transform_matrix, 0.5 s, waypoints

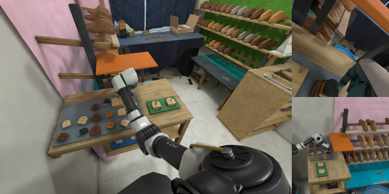R 624 -263 106, 0 -1 -100, 91 -40 1, 8, tips 15 31 124, 15 63 125, 7 44 74, -10 40 66, -22 39 59. Base. Head -31 44. Camera 63 -46 624, 62 -38 -69, -52 -85 0
matrix: 0.404 0.915 0.003 0.624 0.915 -0.404 -0.007 -0.263 -0.005 0.005 -1.000 0.106; gripper: 0.008; thumb: 0.015 0.031 0.124; index: 0.015 0.063 0.125; middle: 0.007 0.044 0.074; ring: -0.010 0.040 0.066; little: -0.022 0.039 0.059
base: 0.000 0.000 0.000
head: -0.549 0.760

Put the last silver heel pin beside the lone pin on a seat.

matrix: 0.272 0.962 -0.003 0.674 0.962 -0.272 -0.002 -0.191 -0.002 -0.003 -1.000 0.103; middle: 0.006 0.044 0.074; little: -0.021 0.039 0.059
